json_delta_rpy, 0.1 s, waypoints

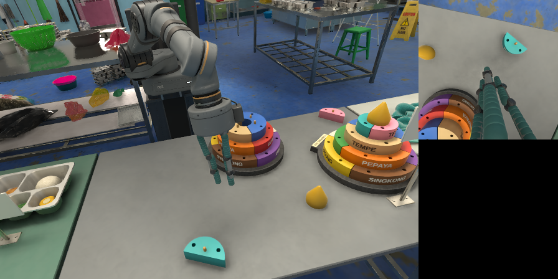R 698 127 149, 21 9 -97, 78 -61 12, 28. Base. Camera 1134 49 582, -81 9 -57, 18 98 -10

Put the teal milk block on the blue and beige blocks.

{"arm": {"position": {"x": 40.4, "y": -27.0, "z": -16.5}, "rotation": {"roll": 0.0, "pitch": -0.8, "yaw": -0.1}}, "base": {"forward": -0.1, "left": -0.8, "turn_left": 0.0}}
